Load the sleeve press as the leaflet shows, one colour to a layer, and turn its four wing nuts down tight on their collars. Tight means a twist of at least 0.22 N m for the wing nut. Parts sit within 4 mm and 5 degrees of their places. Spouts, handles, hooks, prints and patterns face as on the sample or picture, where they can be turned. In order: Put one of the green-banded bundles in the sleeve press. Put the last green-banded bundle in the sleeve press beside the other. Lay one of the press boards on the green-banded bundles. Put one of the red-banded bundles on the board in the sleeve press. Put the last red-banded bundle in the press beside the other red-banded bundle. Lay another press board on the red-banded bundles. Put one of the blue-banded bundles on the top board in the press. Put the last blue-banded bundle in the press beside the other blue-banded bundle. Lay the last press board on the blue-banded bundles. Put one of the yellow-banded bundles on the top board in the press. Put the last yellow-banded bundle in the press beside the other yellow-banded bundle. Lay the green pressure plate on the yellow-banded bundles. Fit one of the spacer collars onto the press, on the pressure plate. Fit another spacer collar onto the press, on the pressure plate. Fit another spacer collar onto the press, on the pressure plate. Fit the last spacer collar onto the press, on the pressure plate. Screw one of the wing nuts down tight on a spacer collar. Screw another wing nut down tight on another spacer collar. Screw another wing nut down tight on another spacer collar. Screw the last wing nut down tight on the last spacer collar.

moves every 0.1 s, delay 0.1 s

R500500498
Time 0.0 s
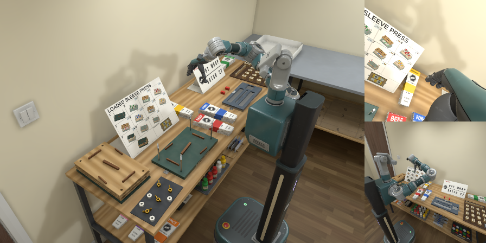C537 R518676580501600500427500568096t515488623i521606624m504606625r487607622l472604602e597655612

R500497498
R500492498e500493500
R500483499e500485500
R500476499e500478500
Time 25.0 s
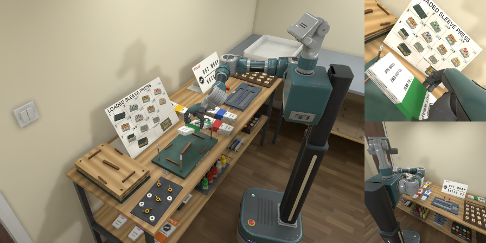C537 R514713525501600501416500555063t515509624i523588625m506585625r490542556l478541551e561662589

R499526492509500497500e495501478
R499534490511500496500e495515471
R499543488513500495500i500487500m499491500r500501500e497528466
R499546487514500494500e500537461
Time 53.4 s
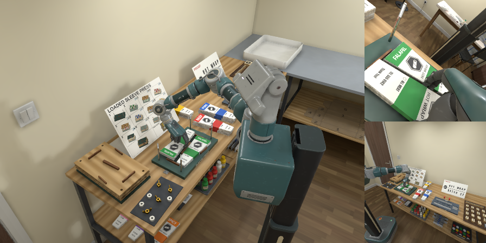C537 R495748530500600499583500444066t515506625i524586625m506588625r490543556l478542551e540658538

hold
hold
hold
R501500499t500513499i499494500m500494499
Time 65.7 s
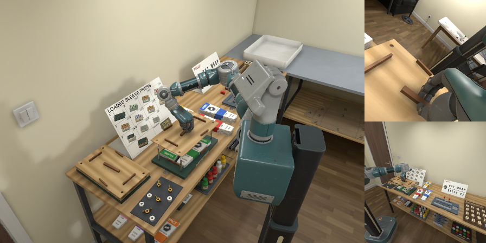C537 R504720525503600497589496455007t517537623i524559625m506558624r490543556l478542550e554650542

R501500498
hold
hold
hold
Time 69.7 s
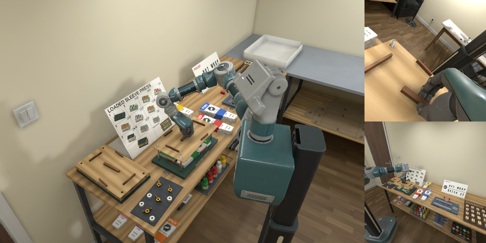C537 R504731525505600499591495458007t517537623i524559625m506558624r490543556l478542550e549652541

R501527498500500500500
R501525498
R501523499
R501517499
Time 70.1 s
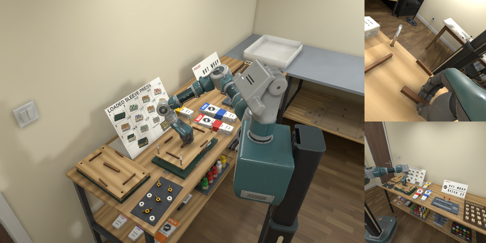C537 R505742525506600499591494458007t517537623i524559625m506558624r490543556l478542550e545656540

R501510499
R501503499t500515495i498492497
hold
hold
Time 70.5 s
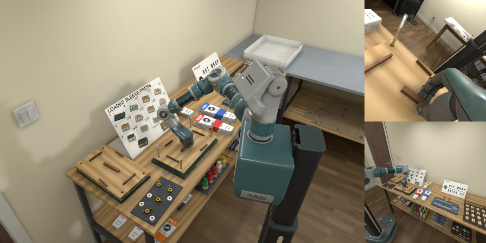C537 R505747525506600499591495458007t516537623i523559625m506558624r490543556l478542550e544657539

R500501499t500508498i500496499m500496499
R500500499t500500499i501500500m500499500
R501493500500499500500t500499500i500501500m500501500
R501485502500497500500t500499500i500502500m500502500
R502480508500492500500t500499500i500502500
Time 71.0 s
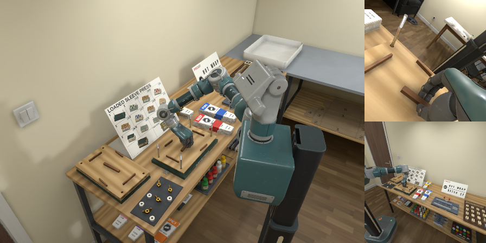C537 R505745525506600499591495459010t516535623i523561625m506559625r490543556l478542550e545656540

R502481513500486500500t500494500i500505500m500506500r500499502l500499501
R503485517500482500500t499488501i500510500m500511500r500497503l501498505e501492500
R502486518500481500500t499483501i500515500m500516500r500498506l500498504e502491500
R503487519501480500500t499481501i500517500m500518500r500499504l501499505
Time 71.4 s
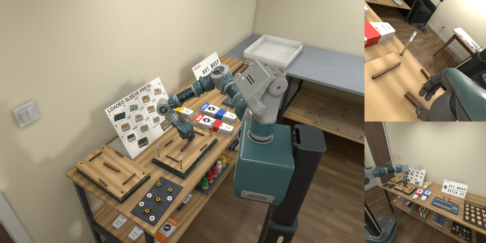C537 R505738531505600500597495478027t516527624i523569625m506568625r490541558l478540553e547653540

R503487519501480501500t500481500i500517500m500518500l500499504
R503487520500480501500t500481500i500517500m500517500r500500502l501499504
R503486520500481500500t500482500i500517500m500517500l500500502
R504487519500480500500t500487500i500513500m500513500r500500502l500500501
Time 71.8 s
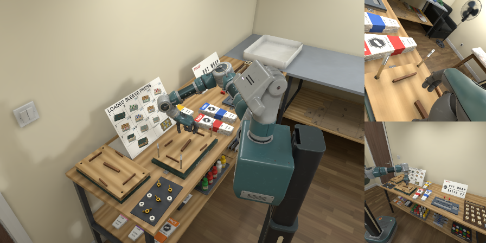C537 R506733540504600501600496506074t515502625i523592626m506591625r490540563l479539558e551651541

R505487519500480500500m500507500r500500502l500500501
R507487520500480500500
R508487520501481500500r500500502
R510487520501481501500
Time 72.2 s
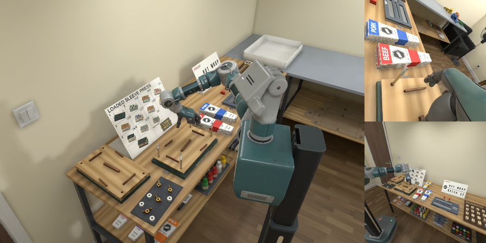C537 R508728548504600501594496534094t515492624i524602626m506601625r490540565l478539560e558650542

R512487521500480501500
R517487521500480500500
R523488522500480500500
R533490523499481501500
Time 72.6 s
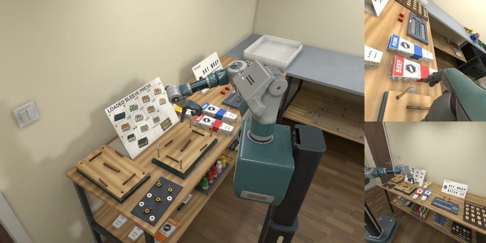C537 R513723557503600501581497559094t515492624i524602626m506601625r490540566l479539560e572653543

R543494524499482501500
R548504524500484500500e564526488
R547516523500485500500e555518484
R541529522500488500500
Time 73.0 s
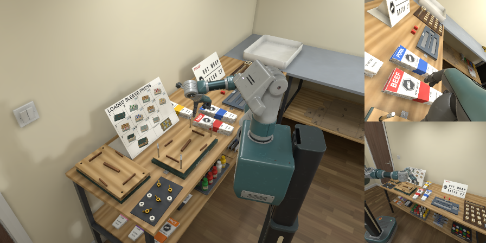C537 R530723568501600500564499577094t515492624i524602626m506601625r490540566l479539560e597662539

R534538520499490500500
R527541517499492500500
R522538514500494500500
R515529508500496500500
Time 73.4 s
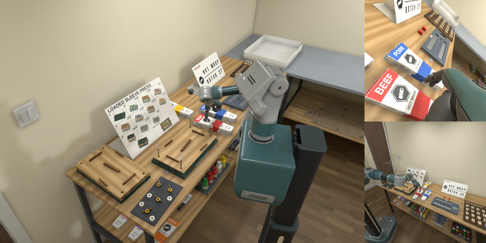C537 R543738576501600499553501585094t515492624i524602626m506601625r490540566l479539560e606663535

R507520503
R502510500
R500504499
hold
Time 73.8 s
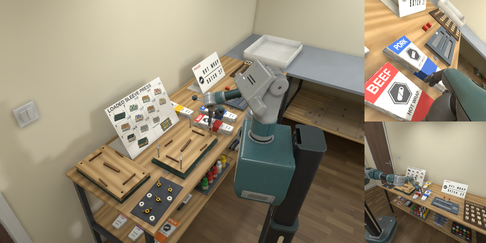C537 R546745578501600499551501586094t515492624i524602626m506601625r490540566l479539560e606663535

hold
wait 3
R499498499
hold
hold
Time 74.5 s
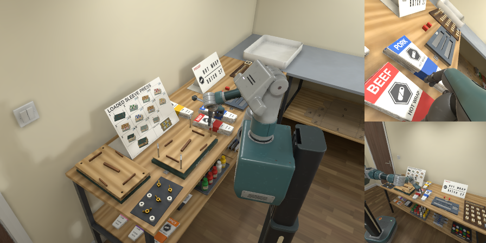C537 R546745578501600499551500586094t515492624i524602626m506601625r490540566l479539560e605663535

hold
R501506500t500504500i500496500m500495500
R501513500e491493505
R501515500t500504500i500496500m500495500
R500511499t499500500i500501500m500499500
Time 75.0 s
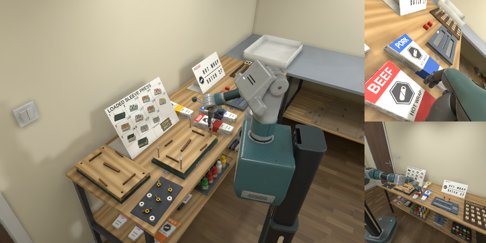C537 R546749578501600499551500586085t515497625i523597626m506596625r490540566l479539560e603661537

R500506498t500506501i500498500m500497500r500500499l500500499
Rt500501500i500499500m500499500r499500500l501500500
Rt500503500m500498500
Rt500510501i500496501m500494500r500500498l500500498
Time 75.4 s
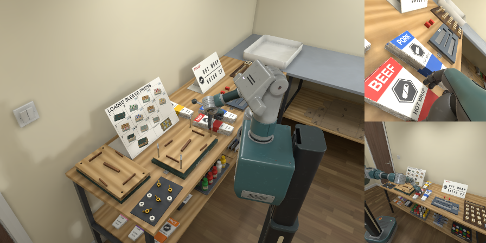C537 R546751578501600499551500586081t515499625i523596626m506594625r490540566l479539559e602661537

Rt500502500i500497500m500498500r500500501l500500501
Rt500505499i500492499m500494500r500500501l500500501
R500500499t500505499i500492499m500490500
Rt500508499i500502500m500488500
